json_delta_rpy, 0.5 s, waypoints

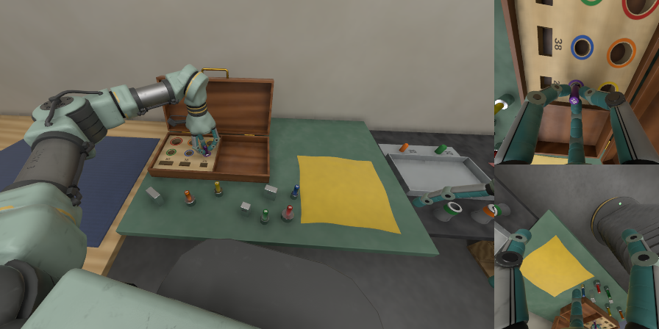R 335 -333 1058, 0 1 -100, -50 87 1, 142, tips 0 -82 147, 71 41 147, -71 41 147. L 557 295 911, -1 0 -100, 66 75 0, 14, tips 0 13 147, 16 -9 148, -11 -7 146. Base. Head 15 48. Camera 102 19 1388, 64 17 -75, 25 -97 0

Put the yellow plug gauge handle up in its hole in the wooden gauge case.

{"right": {"position": {"x": 0.7, "y": -0.5, "z": -0.1}, "rotation": {"roll": 0.3, "pitch": 0.2, "yaw": -0.1}}, "left": {"position": {"x": -50.8, "y": -34.9, "z": 55.5}, "grip": 0.26, "thumb": {"thumb_x": 0.0, "thumb_y": 13.5, "thumb_z": -0.2}, "index": {"index_x": 6.9, "index_y": -3.7, "index_z": -0.7}, "middle": {"middle_x": -10.5, "middle_y": -6.0, "middle_z": -0.1}}, "base": {"forward": 0.4, "left": -0.2, "turn_left": -0.1}, "head": {"pan": -0.2, "tilt": 0.0}}
